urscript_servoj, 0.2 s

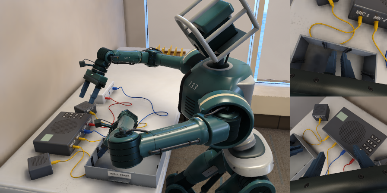R joints 79 48 -64 99 -98 72 6, 561 -165 937, 44 40 -81, 68 -73 1, 70. L joints 93 27 -109 116 -134 69 91, 477 43 796, 58 -12 -81, -19 -98 1, 12. Torso joints 270. Base. Camera 247 964 1525, 4 -89 -46, -100 -3 -4
servoj([1.3787, 0.8446, -1.1217, 1.7347, -1.7182, 1.2605, 0.0988]) # right
rq_move(94) # right
servoj([1.6169, 0.4794, -1.8956, 2.0283, -2.3321, 1.2055, 1.5860]) # left
rq_move(226) # left
set_torso([0.270])
set_base([0.000, 0.000, 0.0000])

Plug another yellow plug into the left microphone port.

servoj([1.5986, 0.4815, -1.9003, 1.9654, -2.3331, 1.1554, 1.5374]) # left
rq_move(228) # left
